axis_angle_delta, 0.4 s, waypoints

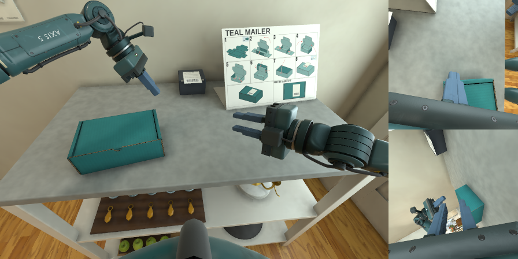R 444 -114 134, 63 73 -26, -32 -6 -95, 24. L 569 116 153, 1 -51 -86, -100 -2 0, 0. Base. Head 0 42. Camera 113 0 407, 74 0 -67, 0 -100 0

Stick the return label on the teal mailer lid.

right position: 0.0 0.0 0.0; rotation: -0.64 -0.39 -0.66 0.1
left position: 0.0 0.0 0.0; rotation: -0.92 -0.39 0.03 0.1; gripper: 0.0
base: -1.3 2.9 11.1
head: -0.1 -0.1
